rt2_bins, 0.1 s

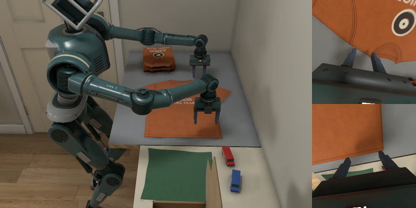R 615 -173 885, 1 0 -100, 100 1 1, 83. L 613 253 862, 0 -1 -100, -100 0 0, 45. Base. Camera 449 -1235 1799, -4 79 -61, 100 4 -2

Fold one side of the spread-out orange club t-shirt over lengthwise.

0 129 128 121 128 129 129 150 128 127 123 128 128 128 151 128 128 128
